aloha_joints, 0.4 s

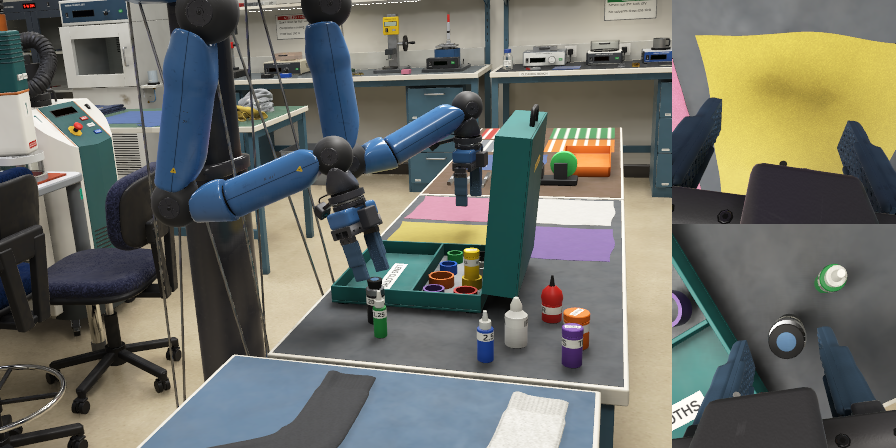R joints -22 -22 133 -10 -94 30, 347 -149 104, 33 -6 -94, -17 -99 0, 52. L joints 39 -2 117 0 -115 -39, 334 424 102, 0 0 -100, 0 -100 0, 94. Torso joints 742. Base. Camera 975 -1358 586, -48 83 -28, 87 48 -6
[0.686, -0.032, 2.046, 0.001, -2.010, -0.684, 1.00, -0.391, -0.382, 2.317, -0.180, -1.639, 0.521, 0.56, 0.742, 0.000, 0.000, 0.000]

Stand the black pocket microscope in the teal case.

[0.686, -0.033, 2.049, 0.001, -2.010, -0.685, 1.00, -0.359, -0.380, 2.163, -0.176, -1.484, 0.525, 0.56, 0.742, 0.000, 0.000, 0.000]
